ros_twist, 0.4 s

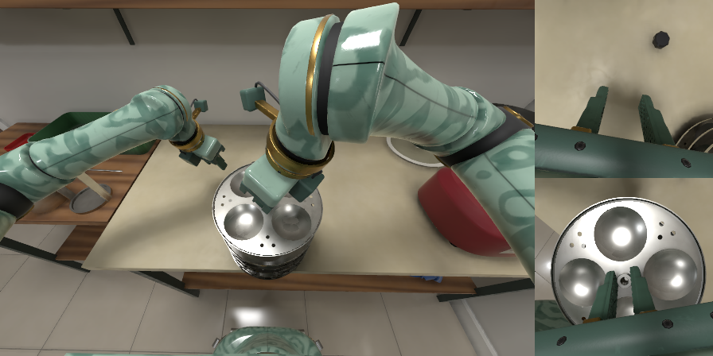R 370 4 216, 19 25 -95, 79 -61 0, 17. L 553 152 110, 34 -17 -93, -44 -90 0, 40. Base. Camera 196 1 469, 64 1 -77, 1 -100 0

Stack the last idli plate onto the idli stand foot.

right_twist: {linear: {x: 0.002, y: -0.002, z: -0.004}, angular: {x: 0.00, y: 0.00, z: 0.00}}
right_gripper: {position: 0.000}
left_twist: {linear: {x: 0.012, y: -0.015, z: -0.007}, angular: {x: 0.00, y: 0.05, z: 0.13}}
left_gripper: {position: 0.055}
cmd_vel: {linear: {x: 0.000, y: 0.000}, angular: {z: 0.000}}
